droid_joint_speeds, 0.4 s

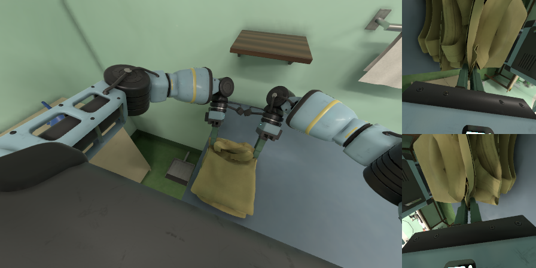R joints 105 12 -94 58 -62 104 -42, 483 -77 88, -64 10 -76, 77 2 -64, 8. L joints 112 12 -108 58 130 -98 -45, 483 86 85, -65 -11 -75, -76 -1 65, 7. Torso joints 424. Base. Head 20 52. Camera 175 26 526, 58 21 -78, 35 -94 0

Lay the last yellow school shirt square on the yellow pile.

[-0.04, -0.11, -0.01, -0.28, 0.00, 0.08, -0.15, 0.90, -0.07, -0.10, 0.00, -0.23, -0.01, -0.09, -0.10, 0.78, 0.000, 0.000, 0.000, 0.000, 0.00, 0.00]
